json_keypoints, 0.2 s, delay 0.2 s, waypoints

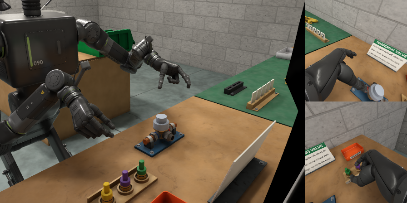R 498 -47 162, 54 54 -64, 71 -71 0, 19, tips 15 23 124, 15 70 125, 6 44 75, -10 40 66, -22 39 59. L 453 322 196, 62 -47 -63, -63 -78 -3, 96, tips 15 12 123, 24 -105 124, 6 -106 125, -10 -40 66, -22 -39 60. Base. Camera 1042 -486 563, -60 69 -40, 75 66 2
{"right": {"points": [433.0, -112.4, 239.0, 484.3, -33.8, 161.8, 511.6, -61.0, 161.8], "thumb": [15.2, 23.4, 123.9], "index": [15.3, 70.0, 124.9], "middle": [6.2, 43.9, 74.6], "ring": [-10.2, 39.9, 65.9], "little": [-21.6, 39.4, 59.4]}, "left": {"points": [378.7, 379.3, 271.1, 416.4, 277.2, 194.1, 489.2, 367.4, 197.6], "thumb": [15.1, 12.3, 123.0], "index": [23.9, -105.4, 124.3], "middle": [6.1, -106.2, 125.3], "ring": [-10.2, -40.2, 65.9], "little": [-21.7, -39.0, 60.2]}, "base": [0.0, 0.0, 0.000]}

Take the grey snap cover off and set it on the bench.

{"right": {"points": [432.3, -112.4, 238.6, 483.7, -33.5, 161.9, 510.9, -60.3, 162.0], "thumb": [15.3, 23.1, 123.9], "index": [15.1, 70.0, 124.9], "middle": [6.1, 43.2, 74.1], "ring": [-10.4, 40.2, 66.6], "little": [-21.4, 39.5, 59.3]}, "left": {"points": [376.9, 334.6, 224.2, 402.5, 229.1, 146.9, 483.6, 312.0, 147.6], "thumb": [15.0, 11.9, 123.1], "index": [23.1, -105.7, 124.2], "middle": [6.0, -106.2, 125.3], "ring": [-10.3, -40.2, 65.8], "little": [-20.9, -38.5, 60.3]}, "base": [-0.2, -0.9, 0.000]}
